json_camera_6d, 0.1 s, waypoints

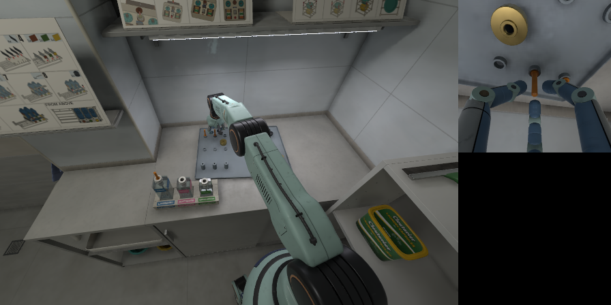R -86 -137 1013, -11 38 92, -97 -22 -3, 26, tips 0 -21 146, 18 11 147, -18 11 147. Base. Camera 1561, 0 -65 -76
{"arm": {"position": [-0.086, -0.137, 1.013], "rotation": [-0.192, 0.899, -0.393, -0.975, -0.221, -0.030], "gripper": 0.026, "thumb": [0.000, -0.021, 0.146], "index": [0.018, 0.011, 0.147], "middle": [-0.018, 0.011, 0.147]}, "base": [0.000, 0.000, 0.000]}

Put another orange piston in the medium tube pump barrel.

{"arm": {"position": [-0.086, -0.122, 1.030], "rotation": [-0.192, 0.900, -0.391, -0.975, -0.221, -0.031], "gripper": 0.026, "thumb": [0.000, -0.021, 0.146], "index": [0.018, 0.011, 0.147], "middle": [-0.018, 0.011, 0.147]}, "base": [0.000, 0.000, 0.000]}
